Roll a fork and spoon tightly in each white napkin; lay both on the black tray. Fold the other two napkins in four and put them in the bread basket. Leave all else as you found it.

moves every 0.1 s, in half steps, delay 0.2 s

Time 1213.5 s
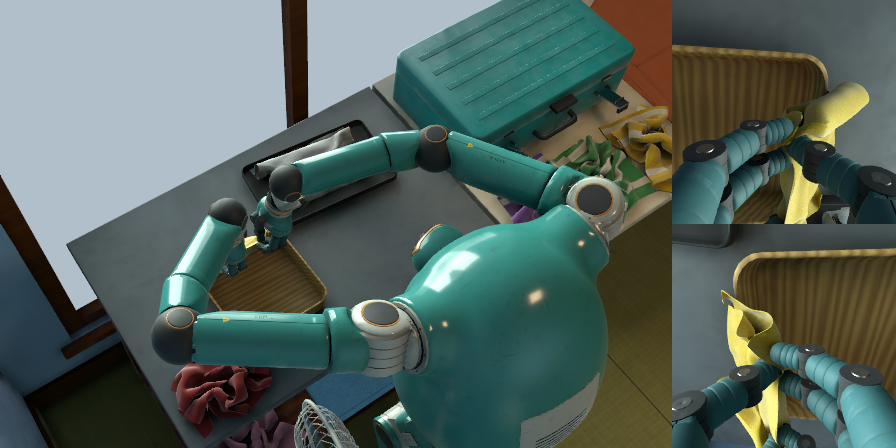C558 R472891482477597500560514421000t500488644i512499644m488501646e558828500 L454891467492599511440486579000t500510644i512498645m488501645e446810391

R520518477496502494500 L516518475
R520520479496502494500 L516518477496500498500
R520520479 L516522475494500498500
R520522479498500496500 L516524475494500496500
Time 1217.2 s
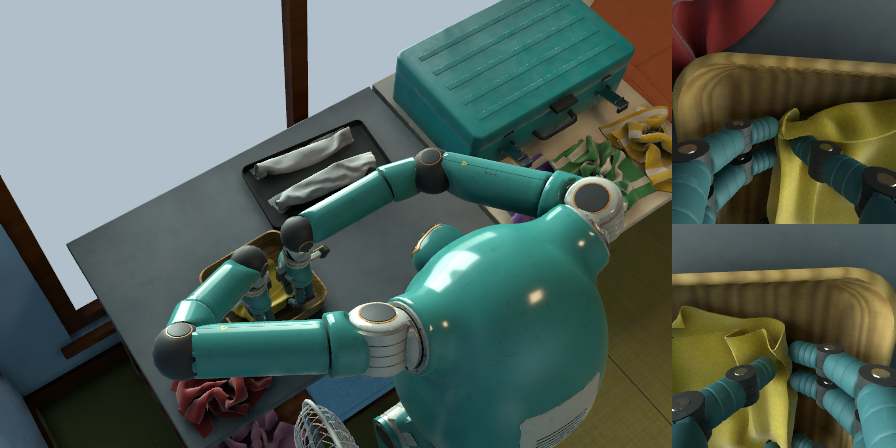C558 R487912463494600494560499420012t500485645i512514646m488514646e558840495 L469912447502600498440502580012t500515645i512486647m488487646e446817386

Rt500501500m500499500 L500500502496500498500i500501500m500501500
R500500500498500500500t500501500
hold
R500500502
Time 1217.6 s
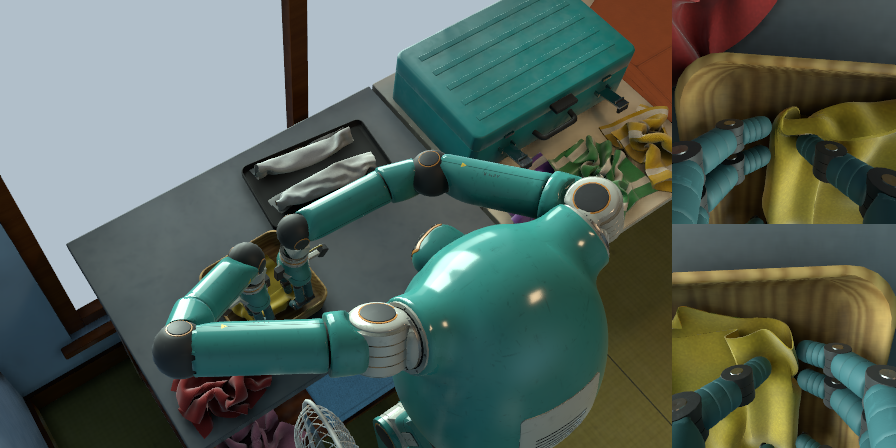C558 R487912463497600492560495420017t500482646i512516647m488517646e557840494 L469912447503600496440506579017t500518645i512483647m488483646e446817387

hold
hold
R502496496496500498500 L502494496496500498500
R505488492492500493500 L504488494492500493500
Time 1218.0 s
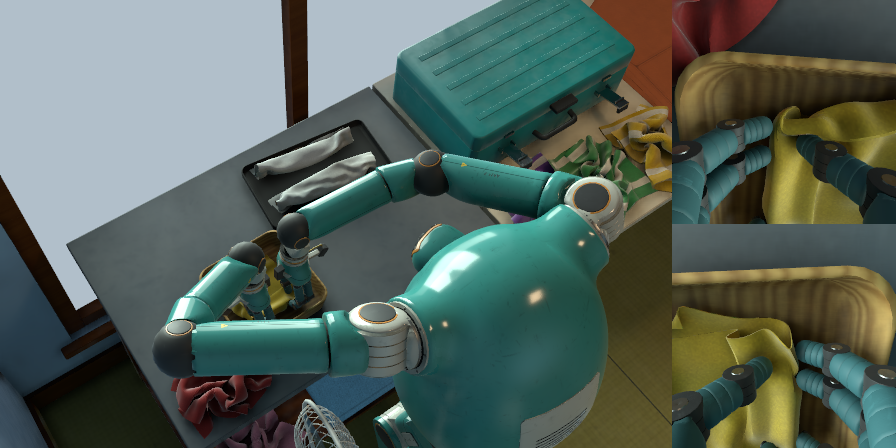C558 R487912463496600491560495420016t500483645i512516647m488516647e557840494 L469912447504600495440506579017t500518645i512484646m488484646e446817388

R505482490489500491500 L507480492490500493500
R505478490488500493500 L507478490490500493500
R507476490492500495500 L507476490492502493500
R507474492496500496500 L507474492
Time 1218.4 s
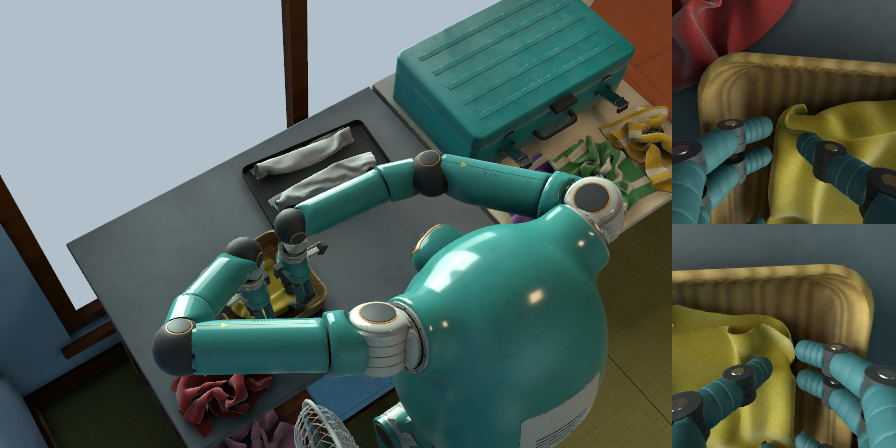C558 R488909461501599485560487421016t500483645i512516647m488516647e557840494 L470909445507599490440512579016t500518645i512484646m488484646e446816388

R504474494 L504472494498500498500
R502474496 L502474498
R500474500 L500474500
R500474500502500502500 L500474500502500502500
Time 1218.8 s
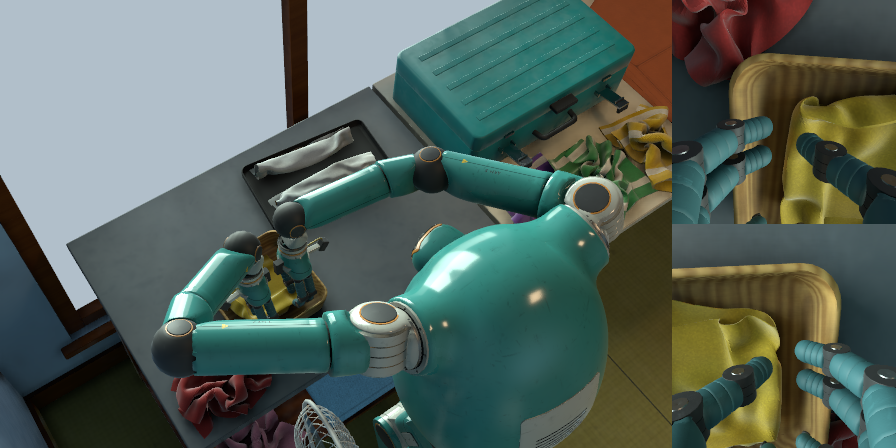C558 R489903460503598482560484421016t500483645i512516647m488516647e557838495 L471903444510599487441516579016t500518645i512484646m488484646e446813387

R498474502 L498474502504500504500
R498474504504500502500e499478508 L498474504504500504500
R495474508504500502500e497476508 L495472508504500502500
R493474508504500502500 L495474508504500502500e502482494
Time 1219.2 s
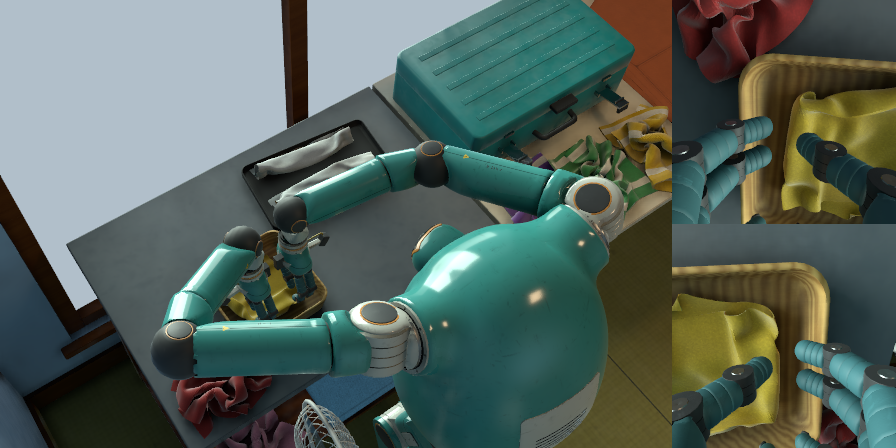C558 R489898460502599483560486421016t500483645i512516647m488516647e557835496 L471898444508599489440514579016t500518645i512484646m488484646e447811385

R493478508504500502500 L495478508e502484498
R496484506 L495484508
R498492504
L500500500500500500500
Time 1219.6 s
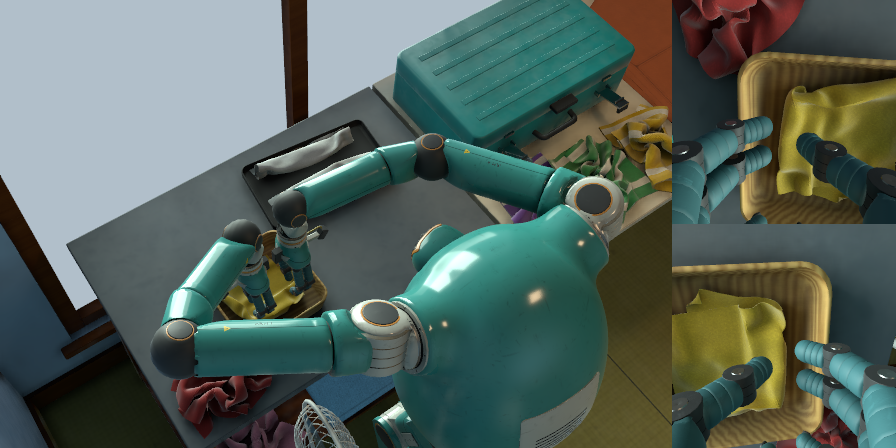C558 R488892461500599487560489421016t500483645i512516647m488516647e556831497 L470892446507599491440511579016t500518645i512484646m488484646e447807384

L500500500
hold
hold
hold
R501506510498504500500t500491500i500508500m500508500 L495504510502500502500
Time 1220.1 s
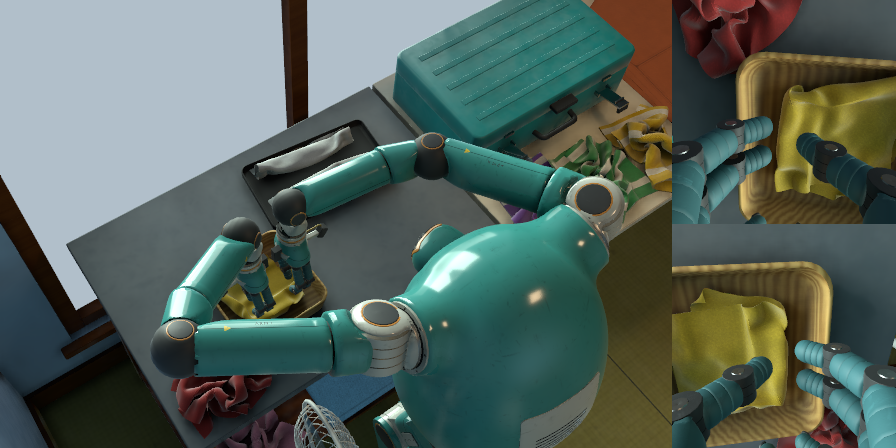C558 R488892462500599486560489421016t500483645i512516647m488516647e556830497 L469892446507599491440511579016t500518645i512484646m488484646e447807384

R502510522494510498500 L488506521504500502500
R502514532492514495500i500508500 L484510531504500502500
R501518534490518495500 L481514537506500504500
R502522530490518495500 L481518535506500504500
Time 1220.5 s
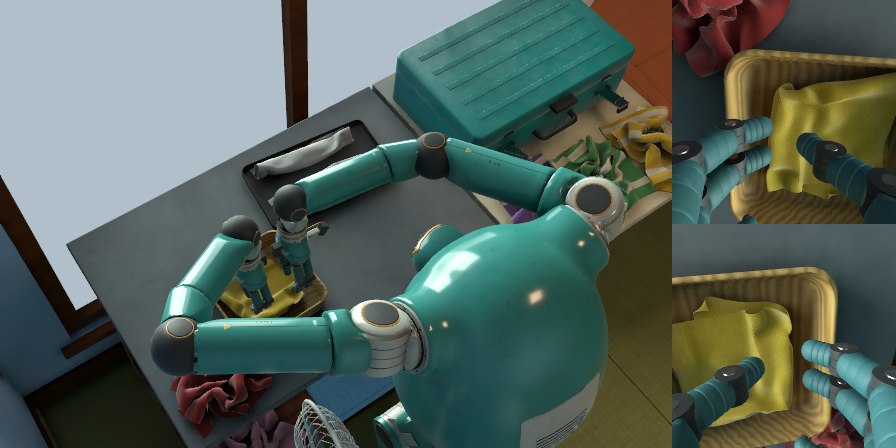C558 R488893465500599484556486418029t500476646i512522647m488522647e557831499 L468893449505600493440509579016t500518645i512484646m488484646e447808385

R502524526490518495500 L482520531506500504500
R503524516492516495500 L484524527506500504500
R503528510494512496500 L486526523
R504530504496508498500 L488530519
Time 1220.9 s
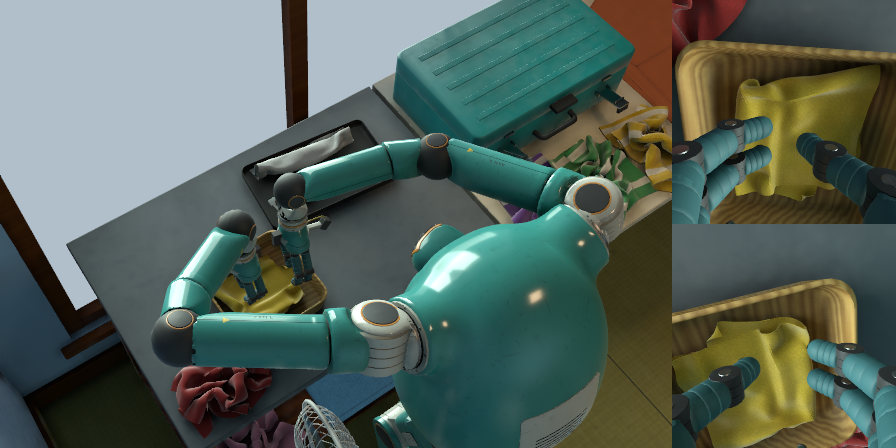C558 R489898471501597477544479413033t500474646i512525647m488524647e559835501 L464897457503600497440504580016t500518645i512484646m488484646e446811390

R504532502 L491534517
R504534502 L491540513
R502536502 L493540512
R500530500 L495536508
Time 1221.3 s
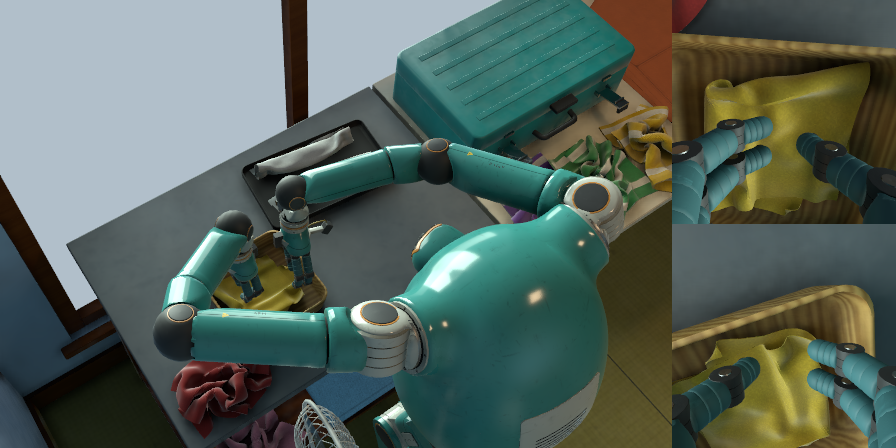C558 R489905472502597474540476411033t500474646i512525647m488524647e561839501 L462904461502600498440503580016t500518645i512484646m488484646e446815394

R500522498 L498526506
R502512500 L498514502
hold
hold
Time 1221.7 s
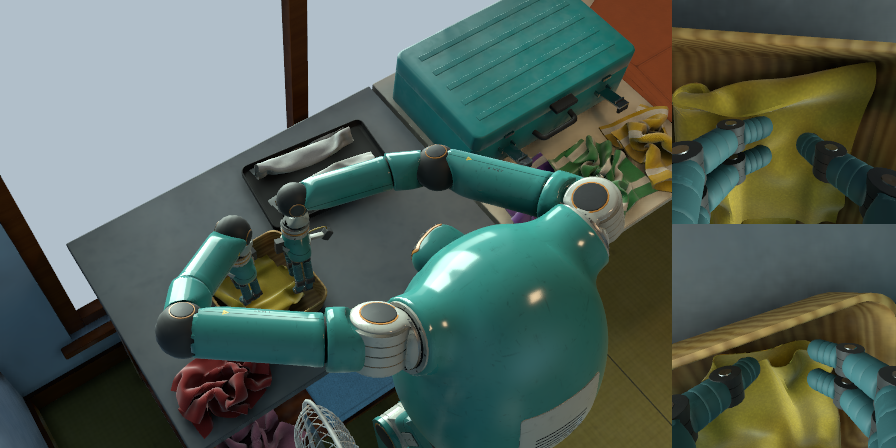C558 R490911472502597474540476411033t500474646i512525647m488524647e561842499 L461911462502600498440503580016t500518645i512484646m488484646e446819397

hold
R498502500 L500504500
R498506500 L500506500
R500508500 L500506500
R500506502 L500504500502498502500
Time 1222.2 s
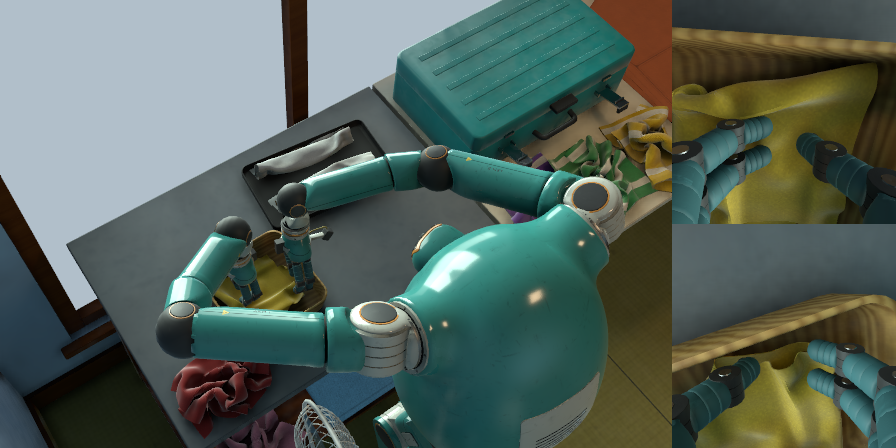C558 R490911472502597475540476411033t500474646i512525647m488524647e561843499 L461911462502600498440503580016t500518645i512484646m488484646e446820397

hold
L500500500500500500500
hold
hold
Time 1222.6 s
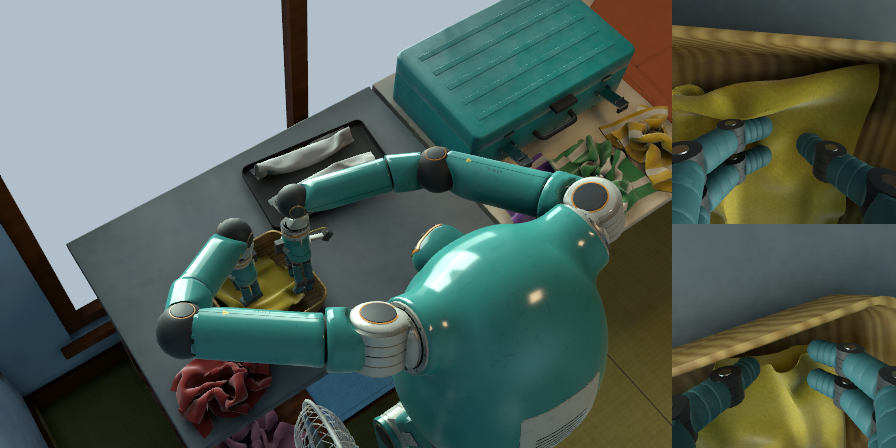C558 R490912472502597475540476411033t500474646i512525647m488524647e561843499 L461912462501600499439502579016t500518645i512484646m488484646e446820397

hold
R500502500 L500502500
hold
R500504498 L500502500
L500502500
R500502500
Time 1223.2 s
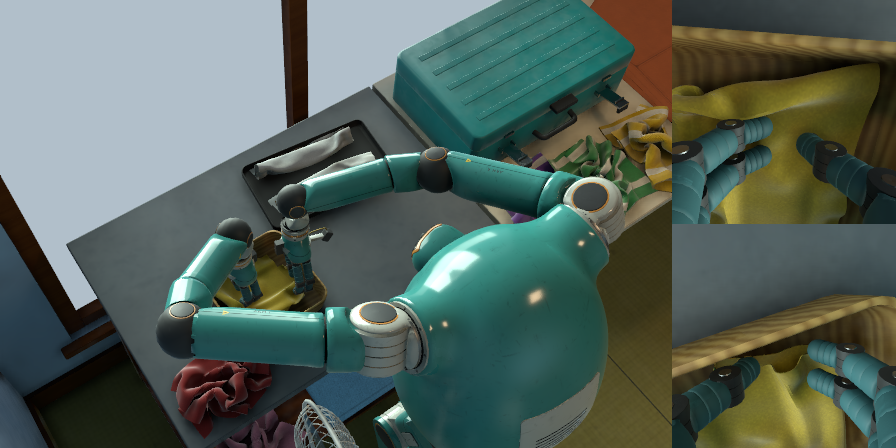C558 R490912472502597475540476411033t500474646i512525647m488524647e561844499 L461912462501600498439502579016t500518645i512484646m488484646e446821398

R500502500 L500502500
L500504500
R500504500
R500502500
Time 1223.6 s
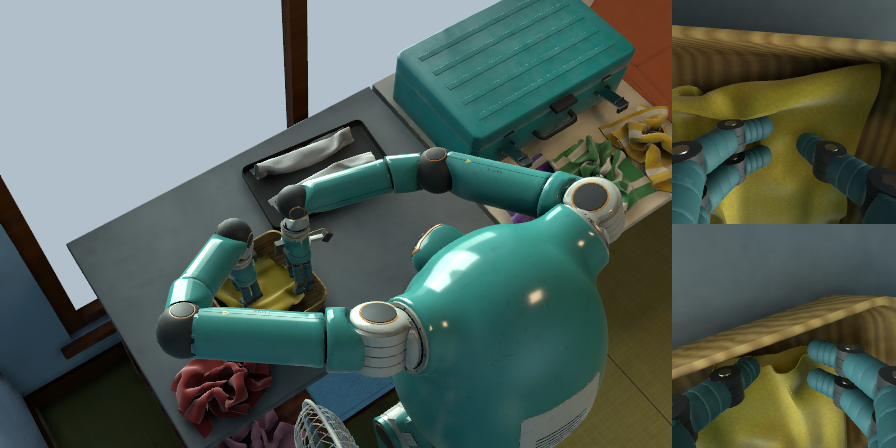C558 R490913472502597475540476411033t500474646i512525647m488524647e561844498 L461913462501600498439502579016t500518645i512484646m488484646e446821398

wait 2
R500500500
hold
R498502502
R496502506 L500502500
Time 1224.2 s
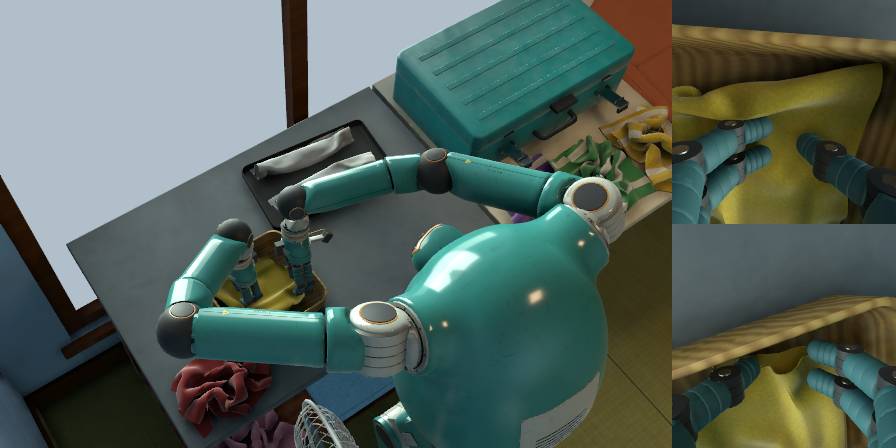C558 R490913472502597475540476411033t500474646i512525647m488524647e561844498 L461913462501600498439502579016t500518645i512484646m488484646e446821398

R493502508
R494502506 L500502500
R496504506 L500502500
R495504508
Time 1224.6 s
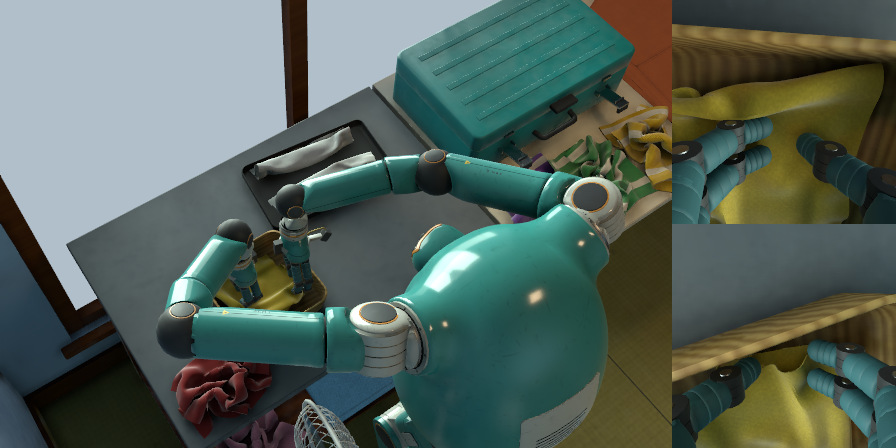C558 R489913473502597475540476411032t500475645i512525647m488524647e560844497 L461913462501600498439502579016t500518645i512484646m488484646e446821398

R493504510 L500502500
R493504510t500497501
R493504508t500496501 L500502500
R495502508
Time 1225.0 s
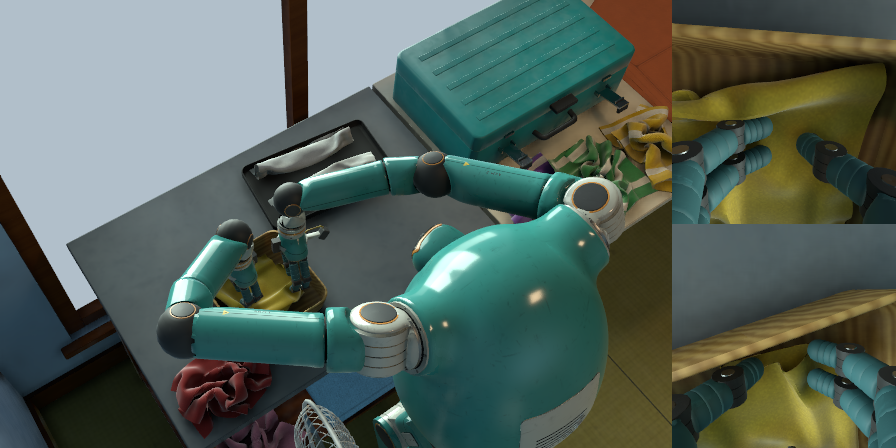C558 R488914474502597474540476411030t500477645i512525647m488524647e559844496 L461914462501600498439502579016t500518645i512484646m488484646e446821398

R495504510t500494502 L498502500
R495504510 L498502500
Rt500494502 L500502500
Rt500493502
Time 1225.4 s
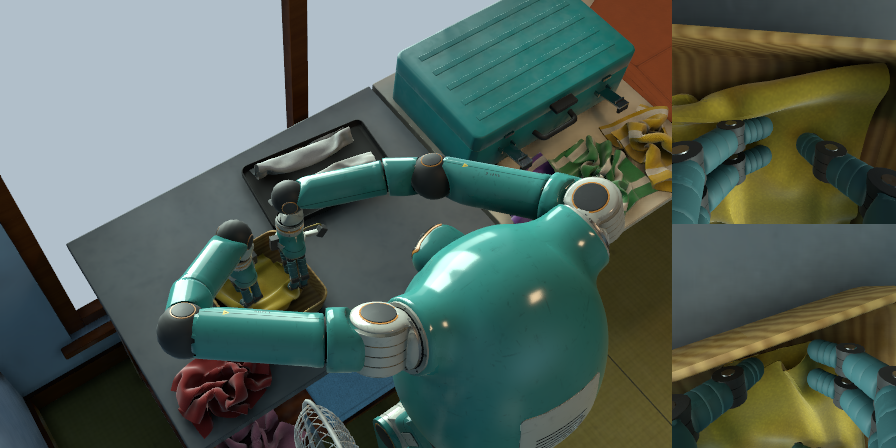C558 R486914476502597474540476411030t500477645i512525647m488524647e558843494 L460914462501600498439502579016t500518645i512484646m488484646e446821398

Rt500493502
Rt500492502
hold
Rt500492502
R500504504t500492502
R498494502t500491502 L498488500
R498480500 L500476500i500499501
R498464500 L500462502
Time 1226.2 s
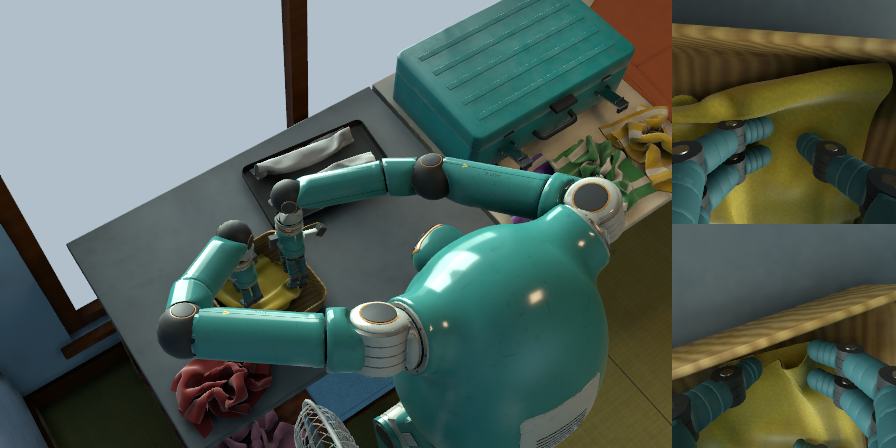C558 R486914476502597475540476411032t500476645i512525647m488524647e558843494 L461914462501600498439502579016t500518645i512484646m488484646e446822398

R498454498t500504499 L500454502
R500452496t500506499 L500452500i500501500
R504454496 L500454498
R506452496 L500452500
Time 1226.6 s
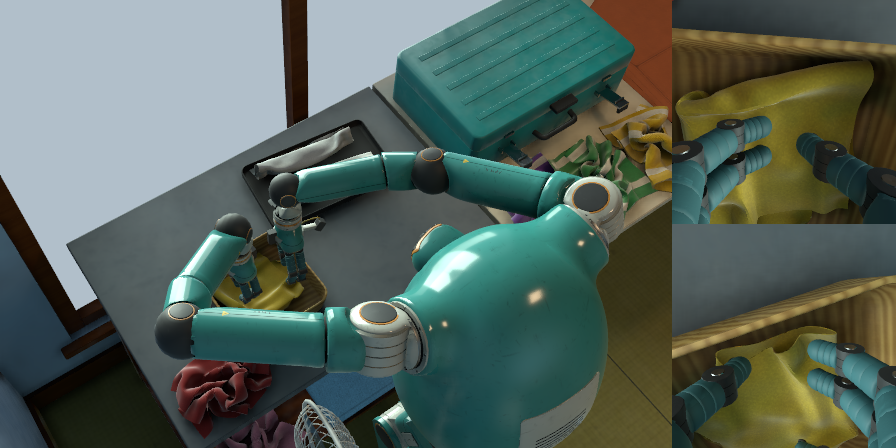C558 R485907476501597475540476411039t500468647i512525647m488524647e558840496 L460907462501600498439502580017t500518645i512483647m488484646e446818396

R507454492t500502499 L502452500
R507464492 L500462500
R506474494 L500474500
R504486498 L500486500
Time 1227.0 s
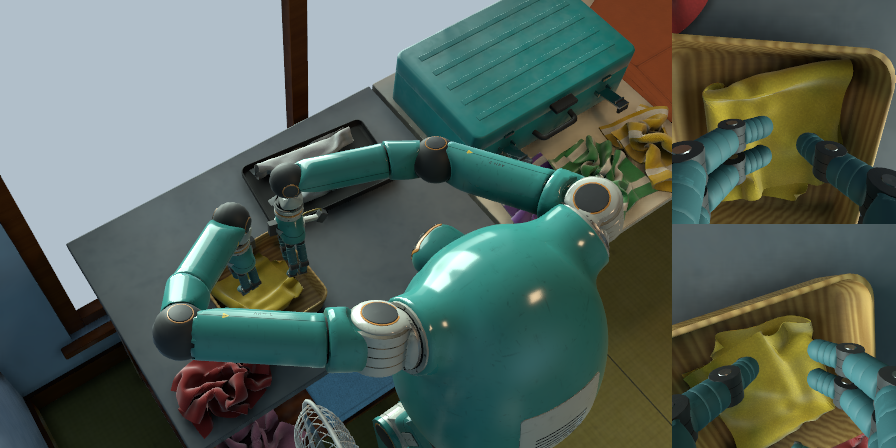C558 R487897475501597475540476411034t500474646i512525647m488524647e559836500 L461896462501600498439502579016t500518645i512484647m488484646e446813394

hold
R500500500
R500500500500498500500
hold
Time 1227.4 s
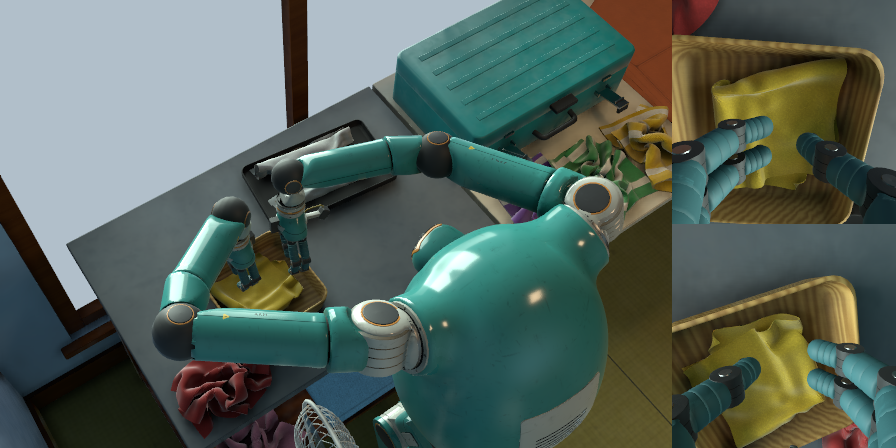C558 R487893474502597475540476411033t500475645i512525647m488524647e560834501 L461893462501600498439502580016t500518645i512484647m488484646e446812393

hold
R512494503502498500500t500503500i500496500m500497500 L489494489498500498500t500504500i500495499m500496500
R526488506506496498500t500505499i500495499m500495499e516490527 L476484476494502496500t500512500i500487499m500487500
R539484513508496499500t500502500i500497500m500497500e523486538 L465476465490504493500t500520500i500479500m500479500
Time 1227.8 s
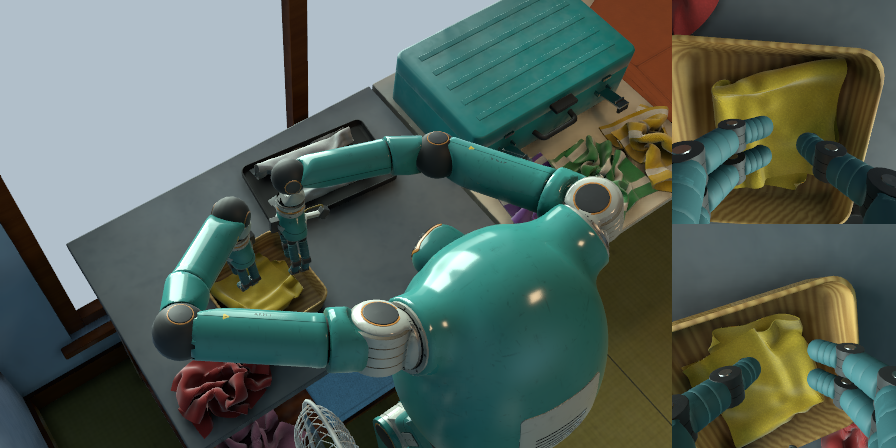C558 R488893474502597475540476412033t500475645i512525647m488524647e560834501 L460893462501600498440502580016t500518645i512484647m488484646e446812393

R547482516510494499500t500507498i500494498m500494498 L461474457491506491500t500518500i500482500
R553482516512494499500t500514495i500488496m500489496 L458476453489504491500i500488500m500488500
R553486516512492497500t500499501i500500501m500501501 L460480451488504493500
R553488518510492497500t500495502i500504501 L460484451488506493500
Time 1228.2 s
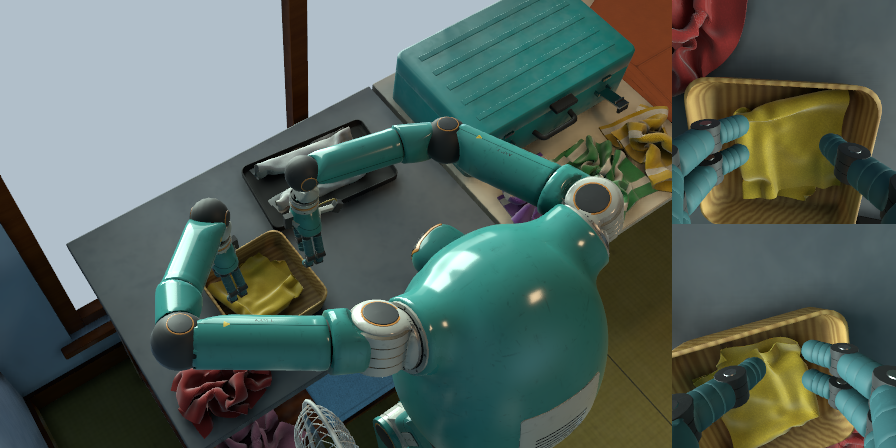C558 R496889477503598482544482412022t500480644i512519646m488519646e564832509 L453888454506599492442510581053t500536645i512466647m488465647e447809388

R555492518510494499500i500507502 L460490449488506493500
R555496518508496499500 L462496447488504493500
R556498522506496500500m500501500 L462498445490502493500
R556500522 L466502445490502493500
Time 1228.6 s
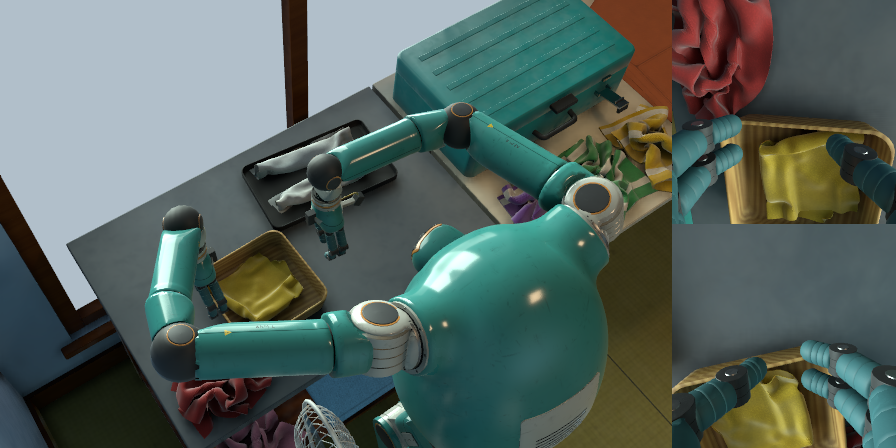C558 R508887481504599490548489413025t500479645i512520646m488520647e572830517 L444885443511598483446520582059t500539645i512462646m488462647e448807382

R558502523502498500500 L466502445490502495500
R558500523504498500500e550494534 L466502443490502495500
R558500525504498500500e552492534 L469502439490502495500
R560500525504498502500 L471504440490502495500
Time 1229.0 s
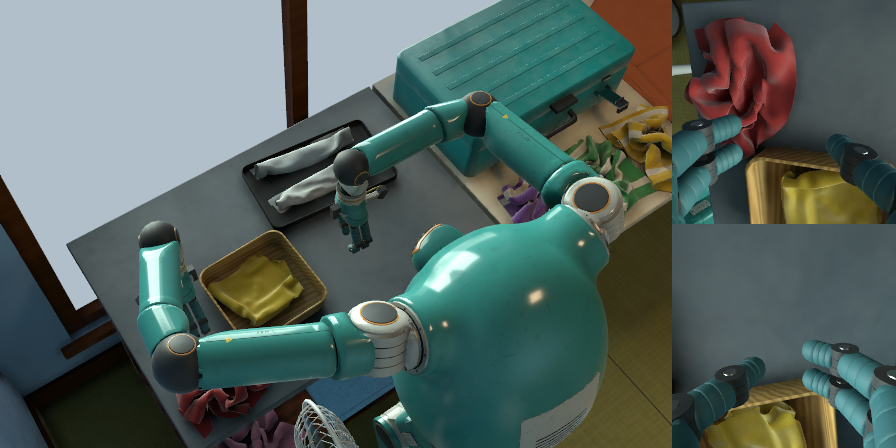C558 R521887486503600493550492414026t500478645i512521646m488521647e582831525 L437885431515596477448528581059t500539645i512462646m488462647e449806377

R560500525504498502500 L471506440490502495500
R549498520 L478504452492502495500
R535500515 L483504465494502498500
R517502507500498498500 L491502481
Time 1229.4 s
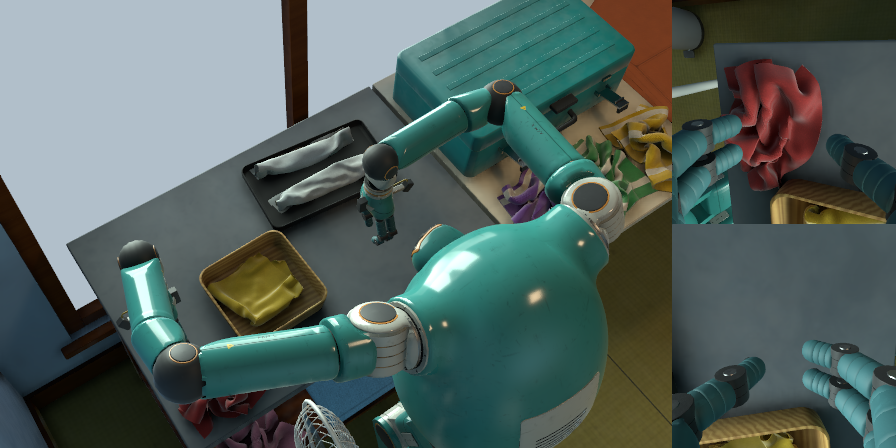C558 R533887491501600497551496414026t500478645i512521646m488521647e594830532 L431886418519593470451535580059t500539645i512462646m488462647e450805373

L496500494
R500500500
hold
hold
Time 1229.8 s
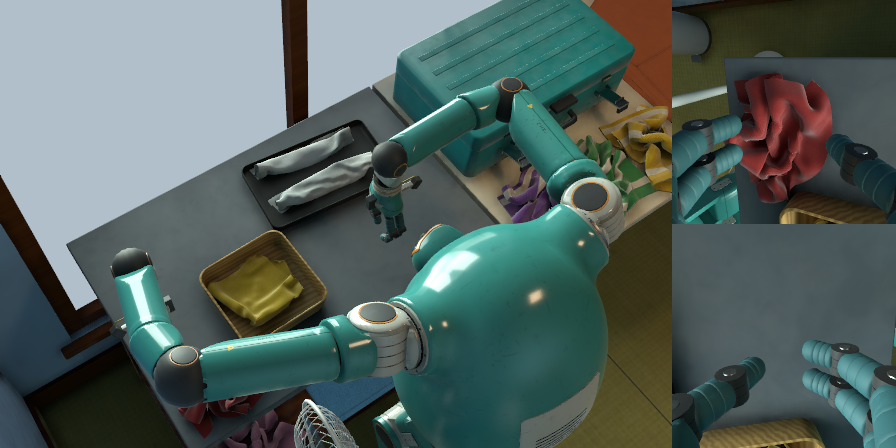C558 R537887492502600497552496415026t500478645i512521646m488521647e598830534 L429886414519593468452537579059t500539645i512462646m488462647e451804371

hold
L505506490t500508500i500492500m500492500
L508512481t500517500i500483500m500483500
L510520471t500524500i500476500m500476500
L511524467i500481500
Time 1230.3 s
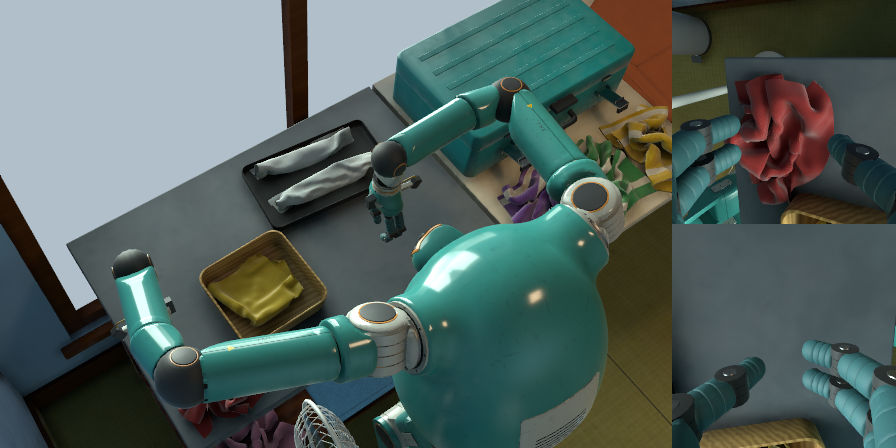C558 R537887492502600497552496415026t500478645i512521646m488521647e598830534 L430887413519593468452537579066t500542645i512459647m488459647e451804371

L511528467
L510528469
L510530475500500498500
L510532479
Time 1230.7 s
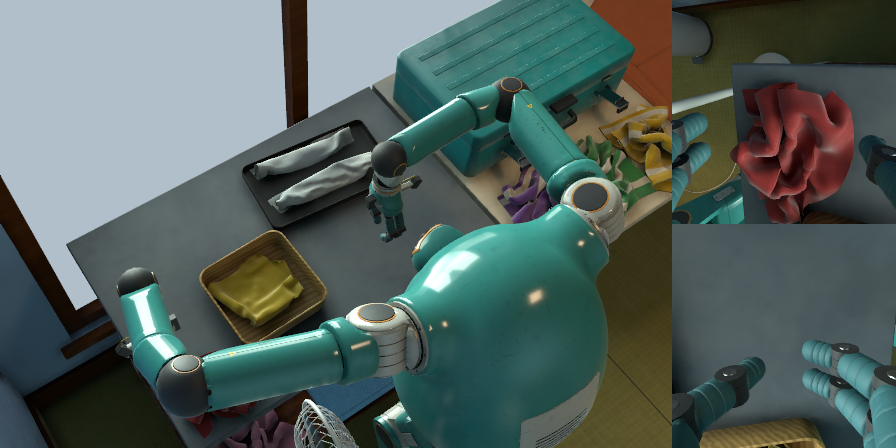C558 R537887492502600497552496415026t500478645i512521646m488521647e598829534 L432892406519593468452537579108t500563646i512438647m488438647e452803367

L507534485
L505534486
L505536490
L505538492
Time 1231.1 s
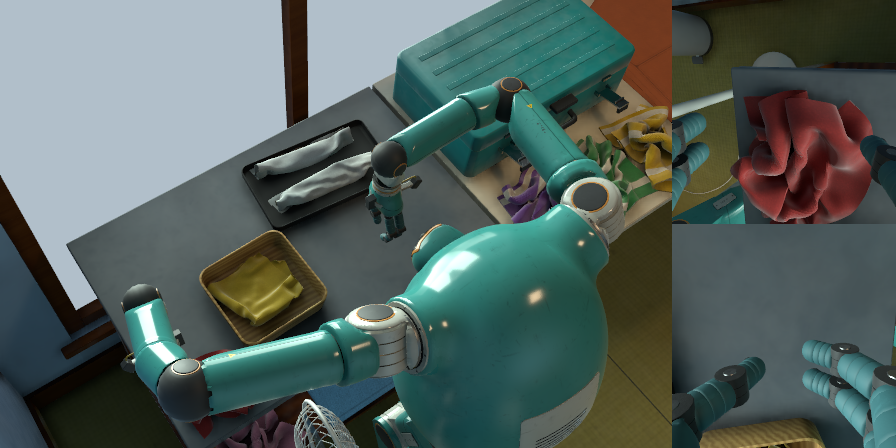C558 R537887492502600497552496415026t500478645i512521646m488521647e598830534 L434899402520593468452538579109t500564645i512438647m488438647e453804365

L504534494
L502524496
L500512500
L500504500
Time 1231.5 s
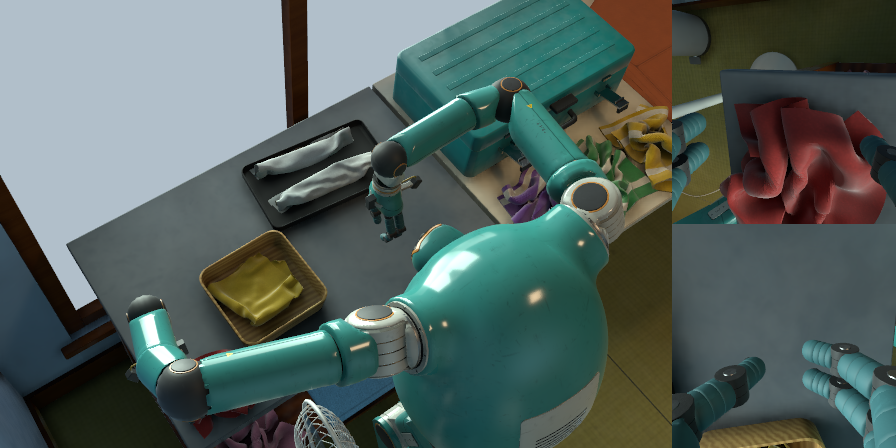C558 R537887492502600497552496415026t500478645i512521646m488521647e598830534 L435906400520593468452538579109t500564645i512438647m488438647e452807366

hold
L500500500
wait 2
L502504500e500494504
L502508498
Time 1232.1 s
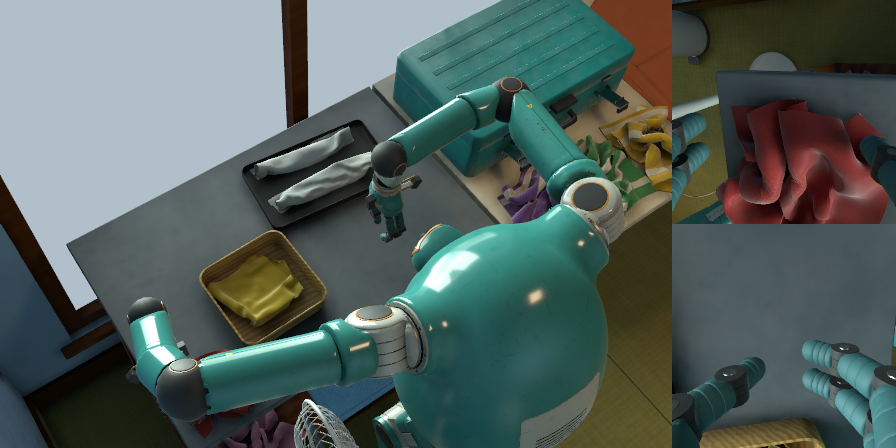C558 R537887492502600497552496415026t500478645i512521646m488521647e598829534 L435907400520593468452538579109t500564645i512438647m488438647e452807367

L502510498500500502500
L502510494
L502508494
L502508496
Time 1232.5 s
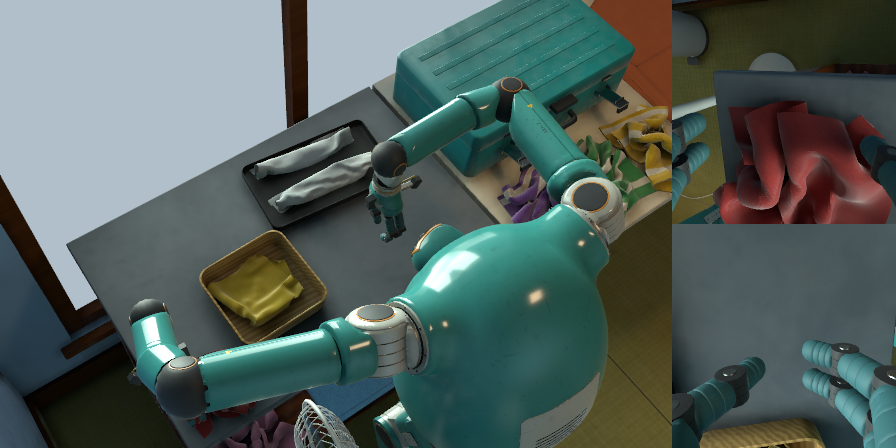C558 R537887492502600497552496415026t500478645i512521646m488521647e598829534 L435909400519593468452537579109t500564645i512438647m488438647e451807368

L502506498
hold
hold
hold
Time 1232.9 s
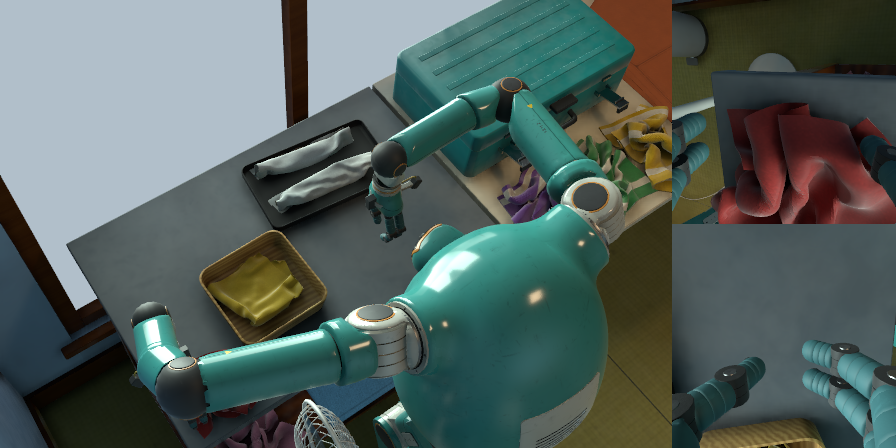C558 R537887492502600497552496415026t500478645i512521646m488521647e598829534 L436910399519593468452537579109t500564645i512438647m488438647e451807368

hold
L500502500
hold
L500502498
hold
hold
L500502500
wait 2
L498502504
L495502514
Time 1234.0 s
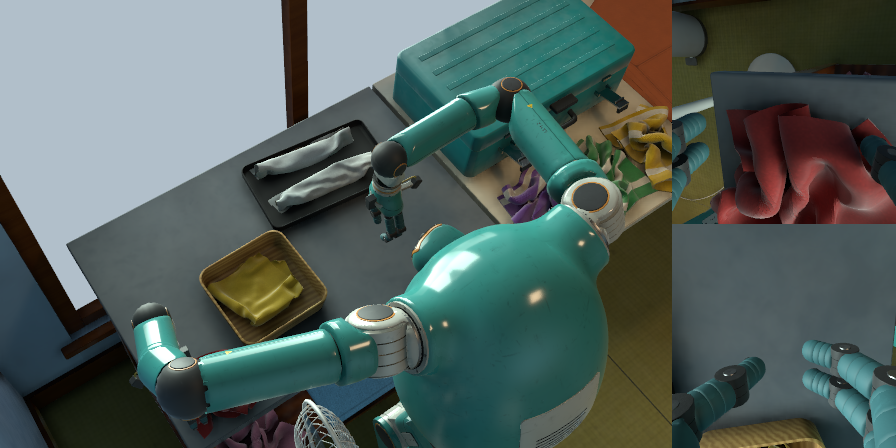C558 R537887492502600497552496415026t500478645i512521646m488521647e598829534 L436911399519593468452537579109t500564645i512438647m488438647e451807367

L490504521
L490506525t500502500
L490508525
L490508523498502500500t500505499
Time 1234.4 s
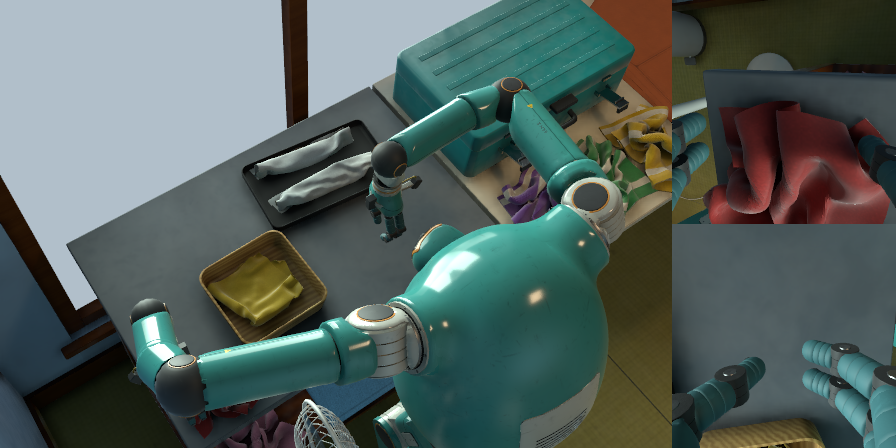C558 R537887492502600497552496415026t500478645i512521646m488521647e598829534 L434911402519593468451537579107t500562646i512438647m488438647e451808369

L490508525t500507499
L490510525t500508499
L490510525t500509498
L490510525498500498500t500510498
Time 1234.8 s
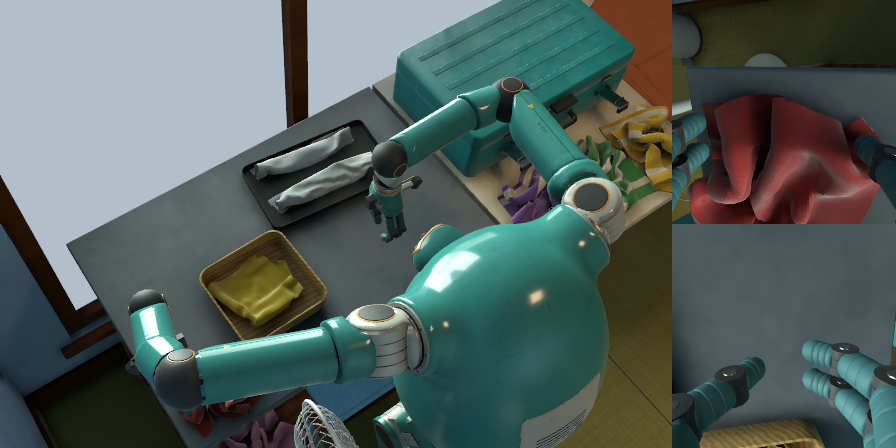C558 R537887492502600497552496415026t500478645i512521646m488521647e598829534 L432911407518593468452536580105t500560646i512438647m488438647e449811372

L490510525t500511498
L490510527t500511498
L492510527t500511498
L490510525
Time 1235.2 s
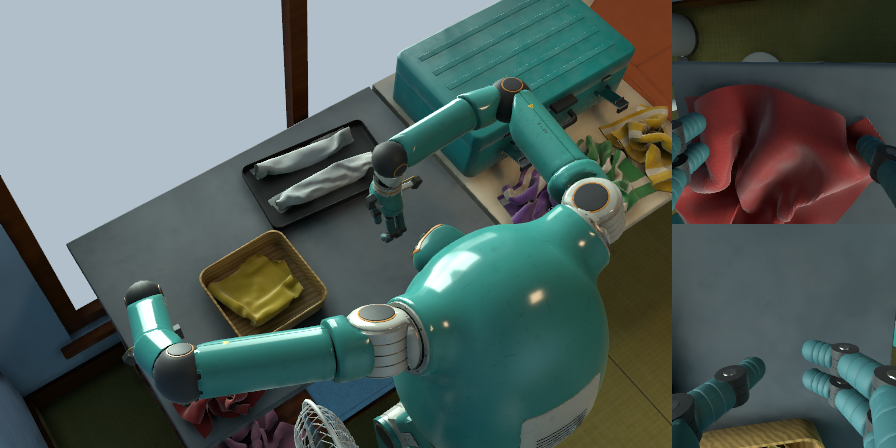C558 R537887492502600497552496415026t500478645i512521646m488521647e598829534 L430911411518593469451536580106t500561646i512438647m488438647e448813376

L490510525t500510498
L490510525
L492510525
L492510525
